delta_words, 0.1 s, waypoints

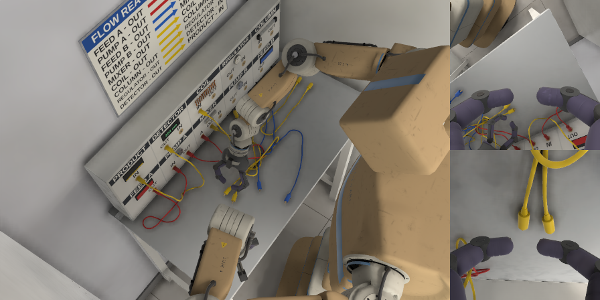R -106 1349 642, -28 89 -36, 80 0 -60, 22, tips 0 -20 130, 0 19 130. L -77 1158 362, -5 99 13, -94 0 -33, 22, tips 0 20 130, 0 -19 131. Base. Camera 1390, -7 86 50, 100 9 0

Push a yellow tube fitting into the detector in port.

R right 4 down 10 away 6 tipaway 0 close 3t500500500i500497499 L right 0 open 1t500501500i500500500 B500500501
